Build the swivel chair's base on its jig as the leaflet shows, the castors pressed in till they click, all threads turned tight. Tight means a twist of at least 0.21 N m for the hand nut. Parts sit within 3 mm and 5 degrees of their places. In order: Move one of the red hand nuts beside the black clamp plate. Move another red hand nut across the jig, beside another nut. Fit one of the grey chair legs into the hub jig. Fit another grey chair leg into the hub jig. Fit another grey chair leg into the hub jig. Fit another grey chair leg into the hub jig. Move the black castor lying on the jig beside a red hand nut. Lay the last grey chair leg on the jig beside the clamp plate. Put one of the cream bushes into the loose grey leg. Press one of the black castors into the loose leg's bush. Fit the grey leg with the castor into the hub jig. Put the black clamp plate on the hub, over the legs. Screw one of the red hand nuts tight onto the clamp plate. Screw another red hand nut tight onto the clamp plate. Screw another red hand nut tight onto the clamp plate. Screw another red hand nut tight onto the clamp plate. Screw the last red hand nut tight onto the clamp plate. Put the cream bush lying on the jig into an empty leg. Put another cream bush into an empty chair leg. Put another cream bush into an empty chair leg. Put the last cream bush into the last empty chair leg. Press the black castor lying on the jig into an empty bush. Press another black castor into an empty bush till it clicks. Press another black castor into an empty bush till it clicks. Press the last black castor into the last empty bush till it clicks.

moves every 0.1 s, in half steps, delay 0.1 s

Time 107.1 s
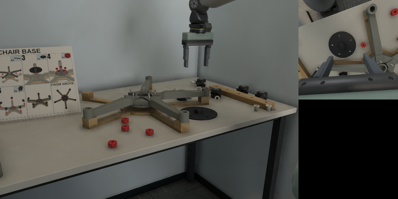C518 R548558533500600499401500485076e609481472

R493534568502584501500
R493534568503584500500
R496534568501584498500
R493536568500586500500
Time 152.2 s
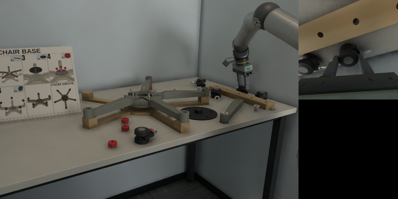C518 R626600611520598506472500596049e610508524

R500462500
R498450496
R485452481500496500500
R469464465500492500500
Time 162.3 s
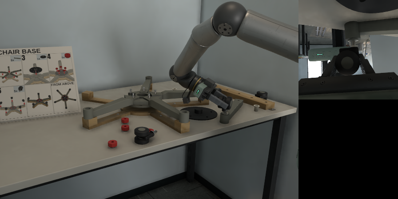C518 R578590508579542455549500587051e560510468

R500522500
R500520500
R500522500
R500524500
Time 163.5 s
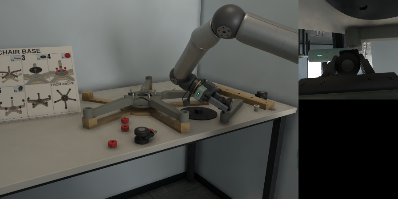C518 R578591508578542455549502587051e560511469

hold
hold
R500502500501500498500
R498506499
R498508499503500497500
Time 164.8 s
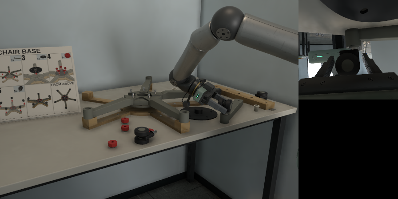C518 R578592508579542455549500587071e560512469

R502458501500500503500
R503448505496498507500
R511456518487496521500
R516474533478494537489
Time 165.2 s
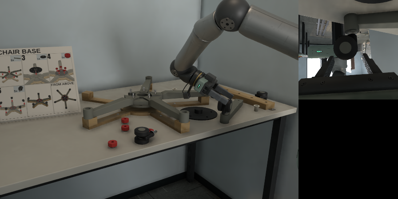C518 R579582510576546455548508588071e564503469

R524494551467490556500
R531508562461486572500
R534514567462482579500
R531514567465478582500
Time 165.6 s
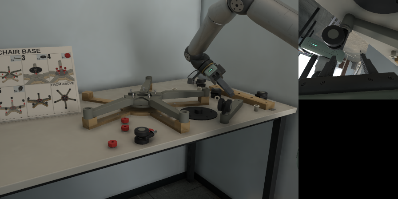C518 R585583523552566446523550583060e578491485

R533512569470476583500
R531512570476474585500
R530510569480474586500
R530508569484472587500
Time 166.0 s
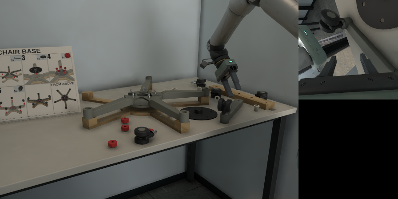C518 R592585538517577438468564570060e598487503

R531508570490472587500
R530508569496474587500
R531506567500476585500
R529504561502478579500
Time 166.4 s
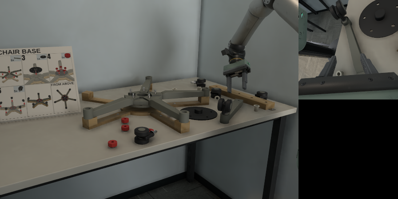C518 R599587553480572434422529556060e619492518

R521502545504484559500
R513502530504490538500
R505500515503496521500
hold
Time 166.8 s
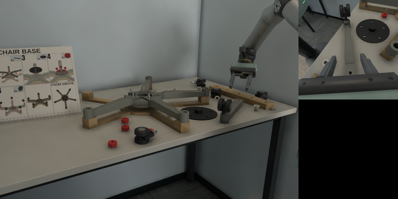C518 R603587561462564433413500549060e630498525

R500500500500500500500
hold
R500504497
R495522490503500497500
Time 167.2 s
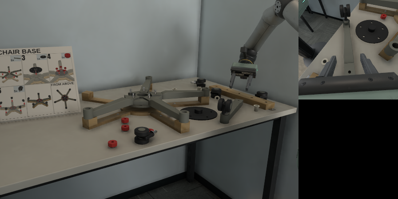C518 R603587561462564433413500549060e630498525

R489544482507500495500
R487558478511500494500
R489560477511500494500
R492550482
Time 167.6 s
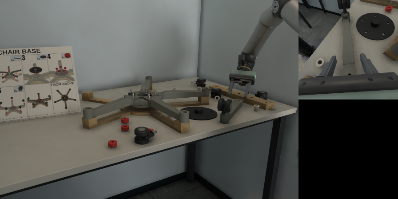C518 R600597557465569437413500549060e627498525

R495538490
R497528495
R497522495
R497512497
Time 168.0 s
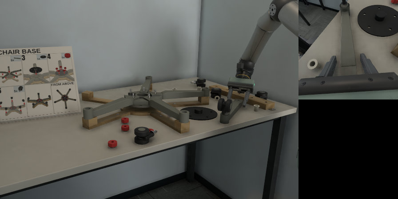C518 R599606554465570438413500549060e625502526

R498504499
hold
R500500500500500500460
R500500500500500500460
R500500500500500500460
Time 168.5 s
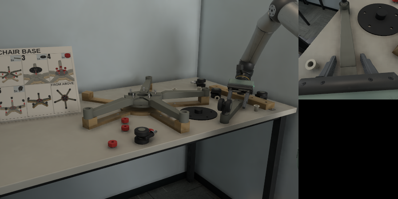C518 R599606554465570438413500549046e625502526

R500500500500500500465
hold
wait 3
R500486500
R500472500
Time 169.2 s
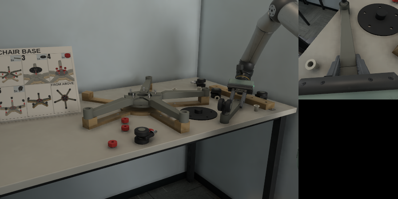C518 R599605554466571438413500549036e625501526

R500462500500500500500
R500466500
R500478500
hold
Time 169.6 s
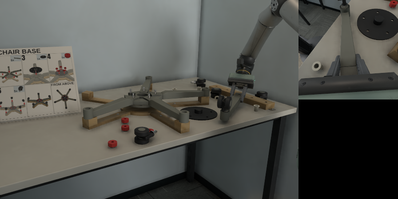C518 R599599554466572439413500549036e625496523

R500498500496500502500
R500498500
hold
hold
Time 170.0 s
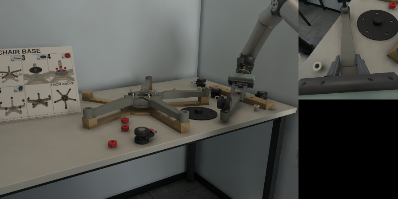C518 R599599554466571438413500549036e625497523

hold
R500496500
R500494500
R500492500
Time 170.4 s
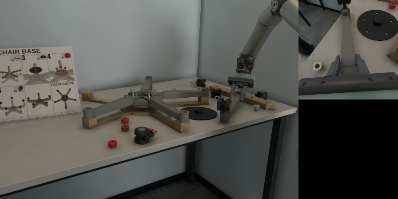C518 R599598554466571438413500549036e625497523

R498488499
R497484500
R494476500499502502500
R492470501
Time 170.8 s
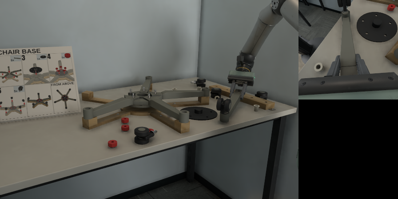C518 R598595555465571439413500549036e625494522

R486464501498504499500
R480458501498506499500
R476450500500508500500
R472446502501508498500
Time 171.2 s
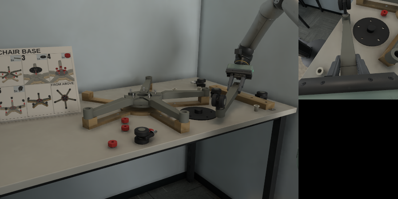C518 R594586555464572441415501553036e624489518

R466442502500510497500
R462440504500510497500
R459440504503512497500
R455440503503514497500
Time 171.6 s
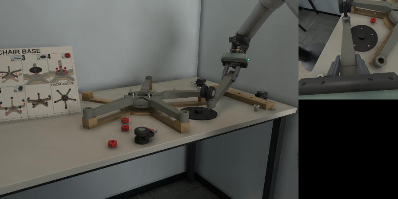C518 R586573556461575446420502560036e622482511

R453442502503514497500
R449446503501516498500
R445452505501518498500
R439460505503518497500
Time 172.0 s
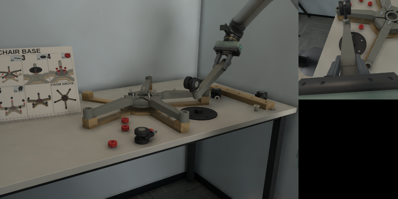C518 R575562556457578454429503570036e620476505

R434466506503520497500
R428472506504522498500
R424480508504524498500
R418486505503526500500
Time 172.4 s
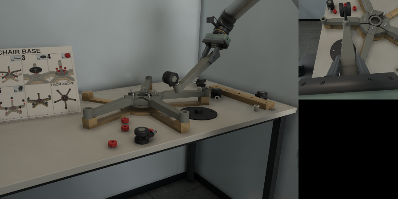C518 R559556558453581465443502582036e615474500

R414492507502528501500
R411494507502530501500
R411496507503530503500
R410496509503528503500
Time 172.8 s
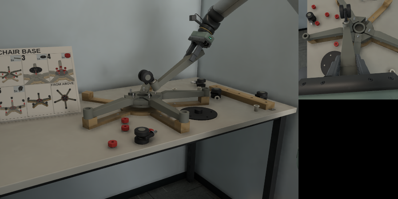C518 R539555560446582479463499593036e608474496

R410498509502528504500
R408500507502530507500
R410500509501530508500
R411500507501528508500
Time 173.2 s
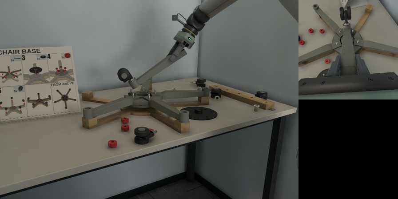C518 R519555561441580494486497599036e599477493

R415504508502526510500
R417506507501526511500
R421512508499526510500
R424518508501524511500
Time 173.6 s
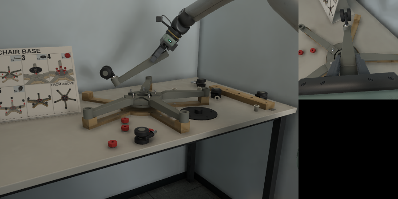C518 R500557563436577507507497600036e590483491

R430524507501522511500
R434528508501520511500
R438532507501518511500
R444536506501516511500
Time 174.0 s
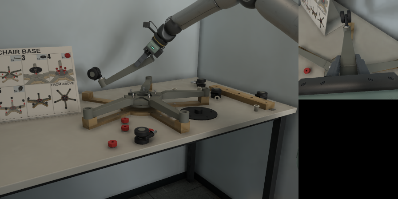C518 R485563564433572518524498597036e582491490

R449538506501514511500
R455540506499514510500
R461538505499512510500
R465536504501510508500
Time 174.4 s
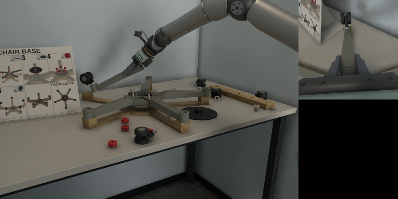C518 R475572565431568525534500594036e575501491

R473532503502508507500
R477530501500506506500
R475540504499504504500
R476542506
